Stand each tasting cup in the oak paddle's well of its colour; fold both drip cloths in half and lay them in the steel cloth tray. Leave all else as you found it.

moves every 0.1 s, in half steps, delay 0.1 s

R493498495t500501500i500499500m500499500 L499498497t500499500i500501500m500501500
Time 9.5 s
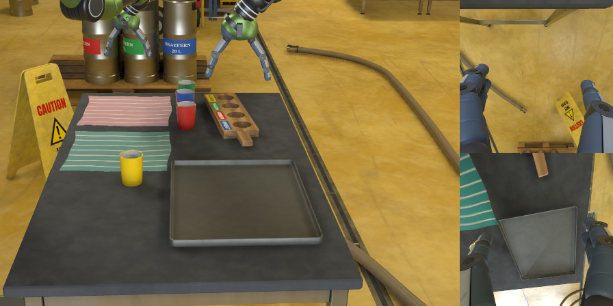C523 R506619655500600500600500497126t500425646i512574647m488574647e448537621 L412653822500600500400500502126t500575645i512426647m488426647e391595744

R498502493501504498500t500509500i500491500m500491500 L509498486508498495500t500491500i500509500m500509500
R504512489501508496500t500512500i500488500m500488500 L527496467519496488500t500488500i500512500m500512500
R515520482501514492500t500511499i500489499m500489499 L546496438530492477500t500489500i500511500m500511500
R520530475502518490500t500510499i500490499m500490499 L562494410535484468500t500489500i500511500m500511500
R525534471500522487500t500511500i500489500m500489500e493552478 L572494390533476461500t500489500i500511500m500511500
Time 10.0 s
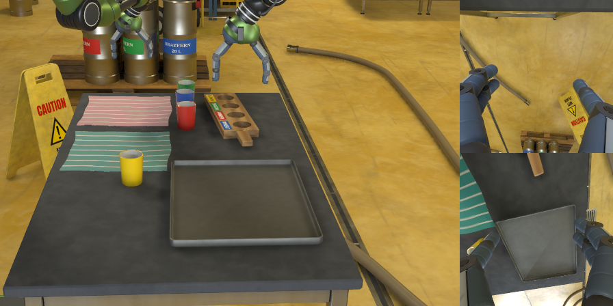C523 R509622653503600500600497491102t500440645i512559647m488559647e448542618 L419653814510598514401511498103t500561646i512441647m488441647e388603731

R526538469501524485500t500512500i500488500m500488500 L576496383526470456500t500489500i500511500m500511500
R525540466503526486500t500504500i500497500m500497500e492562474 L576496383518466451500t500499500i500500499m500500499
R522540463502528488500t500508500i500494500m500494500e489558471 L576496385510464448500t500496500i500503500m500503500
R515540459502528490500t500502500i500499500m500499500e486562467 L574494384502462448500i500504500m500504500
R506540453500528494500t500506500i500495500m500495500 L571492381493460449500
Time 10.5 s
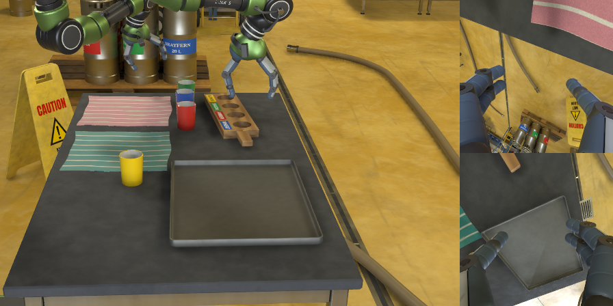C523 R515631646512599499595489472079t500452645i512548647m488548647e446555613 L437652790536587534413544478084t500551646i512450647m488450647e379612709

R501538449500528494500t500501500i500499500m500499500 L566490377484458451500t500499500i500501500m500501500
R498538448500528494500t500499500 L559488372476458455500t500494500i500505500m500505500
R496538447502530494500t500498500 L550490369470458459500t500498500i500501500m500501500
R497536450502530494500t500499500 L541490368464458466500t500496500i500504500m500504500
R495534449503532492500 L531492367459462472500t500501500i500499500m500499500
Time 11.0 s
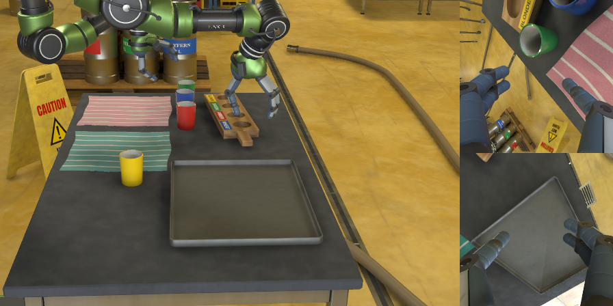C523 R516640636515599497587485452078t500452645i512547647m488547647e440570605 L450650763551579535442561447076t500547646i512454647m488454647e369614696

R492532450503532492500 L522494363456464480500
R488530451503532492500 L512496362456468486500
R486528450503532492500 L504498361456472493500
R482526451505532493500 L495498362458476500500
R480524450505532493500 L487498361460480505500
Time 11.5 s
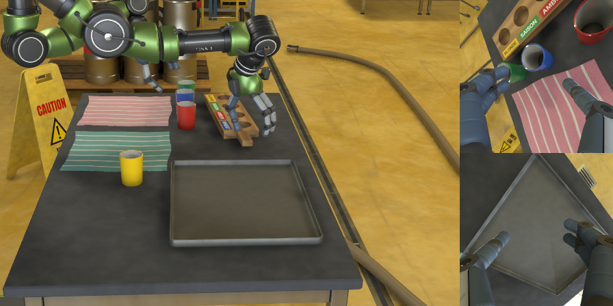C523 R514646626519598495572482433078t500452645i512547647m488547647e432583598 L452649734551583523464545419077t500548646i512453647m488453647e360614689

R475522451505532493500 L480498363463482508500
R473520452506532494500 L473500365464486512500
R468518452506532494500 L466502366469488516500
R466514454506530494500 L459502368472492520500
R461512456506530494500 L453504370477494523500
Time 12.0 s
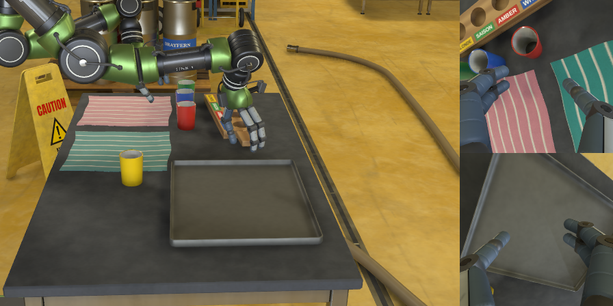C523 R509651616522597494553483417078t500452645i512547647m488547647e420595591 L446649705541591508471521407078t500548646i512453647m488453647e350613686

R458508457508530496500 L449504371480496525500
R456506458508532496500 L449504371485494524500
R453502460508532496500 L452506370487492523500
R448500462508532496500 L463504367491486518500
R447498464510532495500 L477504364493480512500
